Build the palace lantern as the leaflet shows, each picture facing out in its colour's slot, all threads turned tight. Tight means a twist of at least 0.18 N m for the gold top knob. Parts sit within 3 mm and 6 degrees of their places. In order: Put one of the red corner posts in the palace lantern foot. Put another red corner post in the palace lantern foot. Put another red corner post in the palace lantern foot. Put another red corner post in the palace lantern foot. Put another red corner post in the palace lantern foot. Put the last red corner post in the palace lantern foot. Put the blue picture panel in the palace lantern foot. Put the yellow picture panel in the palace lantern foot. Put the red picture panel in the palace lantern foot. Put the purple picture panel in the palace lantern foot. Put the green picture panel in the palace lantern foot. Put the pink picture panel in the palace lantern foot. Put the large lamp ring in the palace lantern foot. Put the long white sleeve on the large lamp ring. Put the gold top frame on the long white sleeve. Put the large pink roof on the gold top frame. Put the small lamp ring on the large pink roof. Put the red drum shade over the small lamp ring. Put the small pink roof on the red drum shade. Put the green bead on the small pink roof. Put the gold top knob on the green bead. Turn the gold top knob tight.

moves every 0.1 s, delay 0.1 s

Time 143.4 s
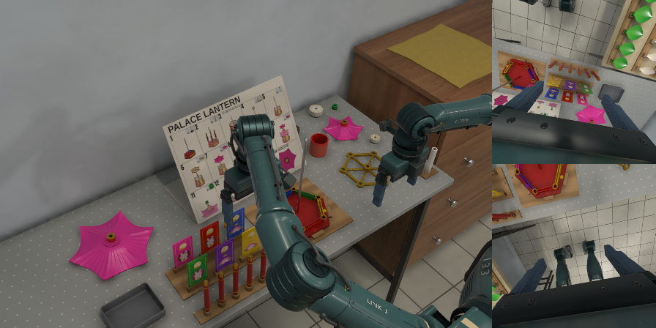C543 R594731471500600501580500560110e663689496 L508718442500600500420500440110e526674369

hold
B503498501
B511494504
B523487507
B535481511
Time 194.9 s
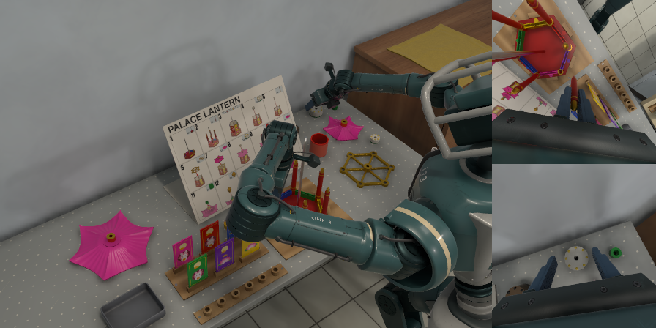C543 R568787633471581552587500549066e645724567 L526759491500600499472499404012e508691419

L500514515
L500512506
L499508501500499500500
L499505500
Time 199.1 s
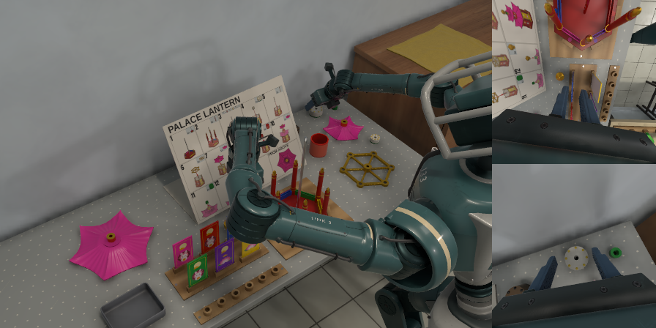C543 R568787633471581552587500549066e645724567 L504757489500600500546500411021e508691414

L491517495500492501500
L497512499
L500508500
L500505500
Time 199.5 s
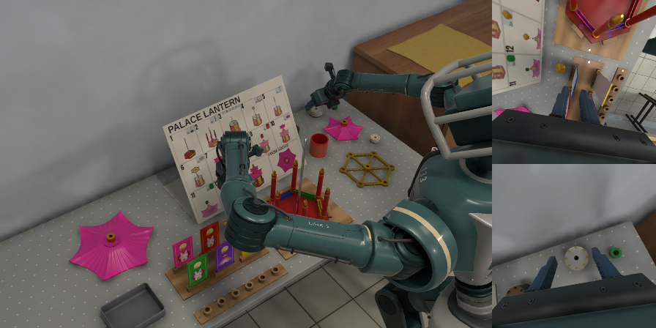C543 R568787633471581552587500549066e645724567 L499765487500600500559500419021e507695413

hold
L500501500
hold
hold
L500507500
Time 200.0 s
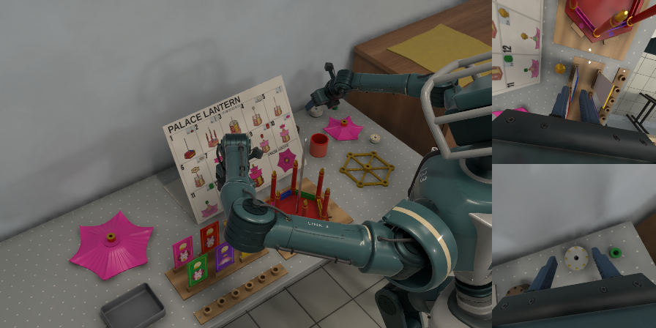C543 R568787633471581552587500549066e645724567 L499766487500600500559500419021e507695413

L501515499500500499500
L501520499
L500518500e499504503
L500511500
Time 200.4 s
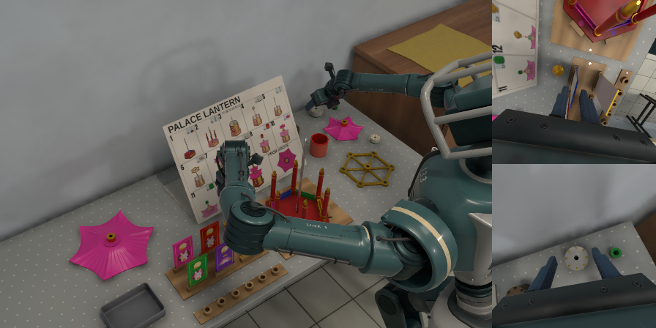C543 R568787633471581552587500549066e645724567 L499772486501600500559500419021e506698413

hold
L500500500
L500499500500500500478
hold
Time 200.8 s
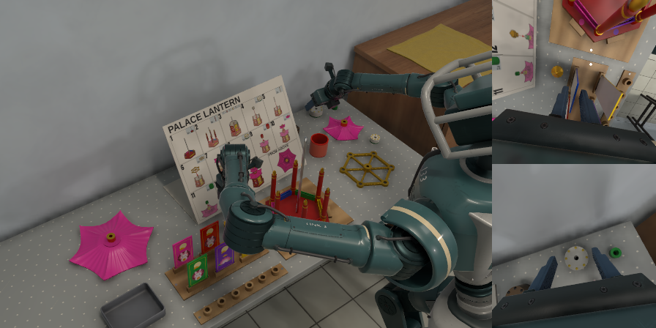C543 R568787633471581552587500549066e645724567 L499774486501600500559500419021e506698414

hold
hold
hold
hold
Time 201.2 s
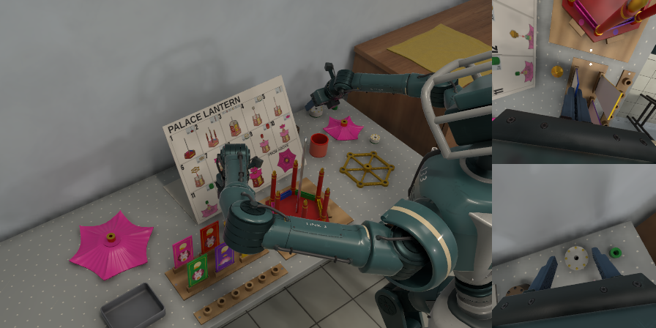C543 R568787633471581552587500549066e645724567 L499774486501600500559500419002e506698414

L499493501
L500485501500501501500
L501475503500509501500
L504470507501518500500
L508472514500528499500
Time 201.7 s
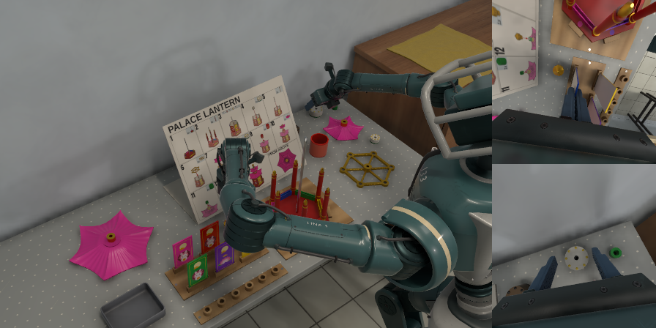C543 R568787633471581552587500549066e645724567 L499768487500600500554500416002e507696414

L511478521500536500500e503492519
L511486526500540500500e504493524
L510492527500541500500
L510496526500541500500
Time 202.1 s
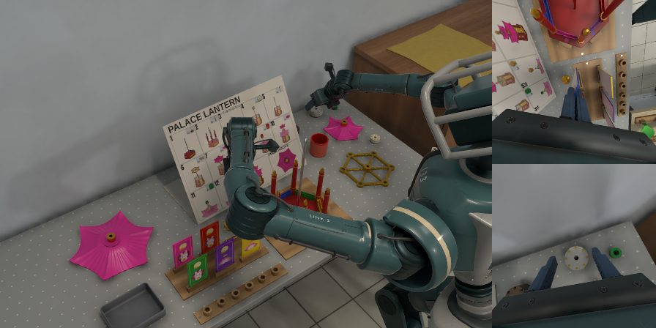C543 R568787633471581552587500549066e645724567 L503759495500600500509500400002e508693420

L509498525500541500500
L508500524501541500500e504502523
L508500524501541500500
L508500524500541500500
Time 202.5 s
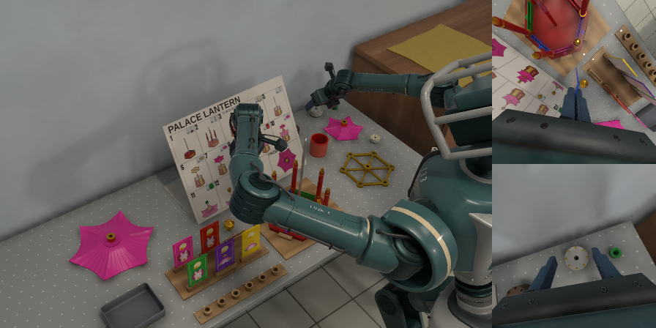C543 R568787633471581552587500549066e645724567 L507758505500600500452500412002e509694430

L507501524500541500500
L507501523501540500500
L508501523501541500500e508503522
L509501523500541501500
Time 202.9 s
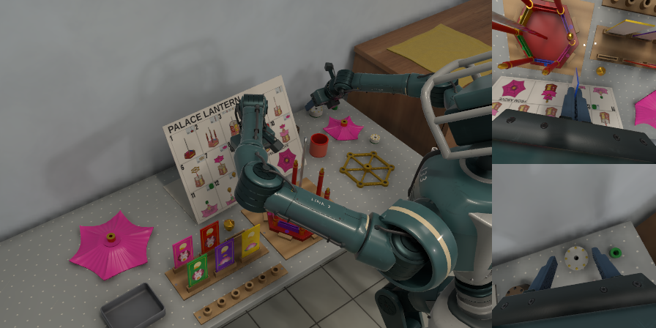C543 R568787633471581552587500549066e645724567 L510758515501600500411501454002e512697440

L510501523500541501500
L512501523501541500500
L515502523500541500500e512504522
L519502521500541500500e512503521
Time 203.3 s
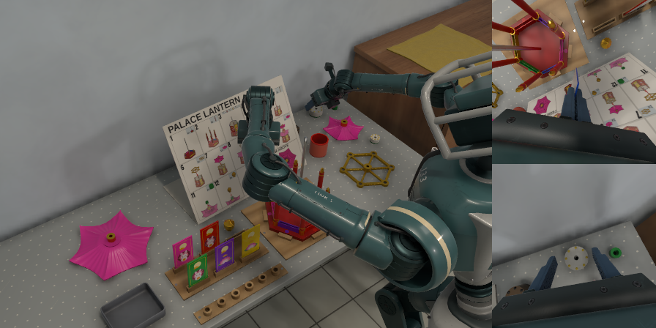C543 R568787633471581552587500549066e645724567 L515758525501600500401501512002e516699450

L524503517500541500500e510504516
L528504505501539500500e503501505
L530504493501535500500
L527504482500524500500
